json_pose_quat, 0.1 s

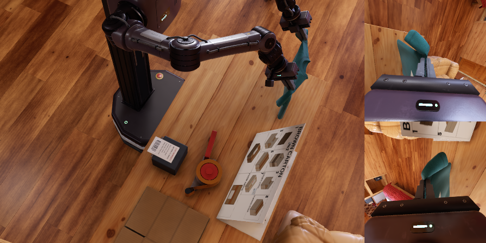R 683 8 297, 56 12 -82, -80 -17 -57, 4. L 631 249 297, 56 12 -82, 80 17 58, 4. Base. Camera 713 -864 1624, -21 36 -91, 86 51 0
{"right": {"position": [0.683, 0.008, 0.297], "rotation": [0.232, -0.741, 0.601, -0.189], "gripper": 0.004}, "left": {"position": [0.631, 0.249, 0.297], "rotation": [0.190, 0.601, 0.740, 0.234], "gripper": 0.004}, "base": [0.000, 0.000, 0.000]}

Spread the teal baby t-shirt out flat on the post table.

{"right": {"position": [0.684, 0.008, 0.298], "rotation": [0.235, -0.740, 0.600, -0.191], "gripper": 0.005}, "left": {"position": [0.632, 0.249, 0.298], "gripper": 0.005}}
